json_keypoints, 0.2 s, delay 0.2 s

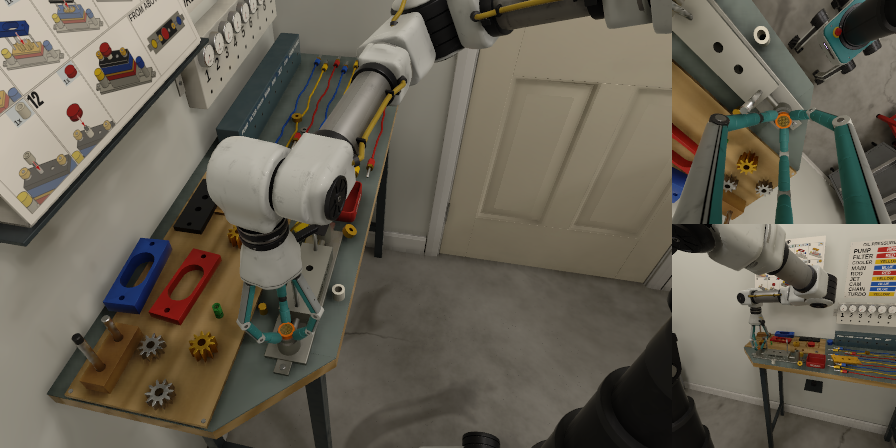R 483 -47 45, -3 3 -100, -34 94 4, 20, tips 0 -17 198, 13 8 199, -14 8 199. Base. Camera 314 303 663, 17 -67 -72, -98 -21 -3
{"arm": {"points": [487.1, -50.8, 165.2, 489.6, -65.6, 44.5, 476.3, -28.4, 46.2], "thumb": [0.0, -17.1, 198.3], "index": [13.4, 7.9, 199.2], "middle": [-13.6, 8.1, 198.8]}, "base": [0.0, 0.0, 0.000]}

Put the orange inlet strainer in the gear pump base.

{"arm": {"points": [490.8, -46.1, 175.2, 495.2, -63.8, 54.7, 480.5, -23.7, 55.8], "thumb": [0.0, -19.8, 198.6], "index": [14.6, 8.0, 199.4], "middle": [-15.1, 9.4, 199.1]}, "base": [0.0, 0.1, 0.000]}
